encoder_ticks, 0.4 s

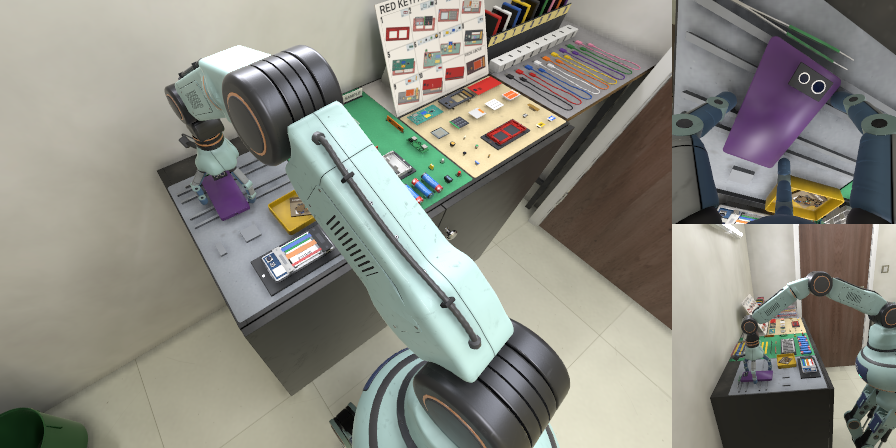R joints -7 51 65 -1 59 100, 625 79 21, -1 0 -100, -5 -100 0, 116, tips 0 -66 147, 57 33 147, -57 33 147. Torso joints 304. Camera 30 169 643, 47 -33 -82, -57 -82 0
1968,2632,2784,2039,2721,3188,116,0,-66,147,57,33,147,-57,33,147,304

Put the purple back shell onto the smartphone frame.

1967,2633,2785,2039,2717,3189,100,0,-53,147,47,28,147,-47,27,147,304
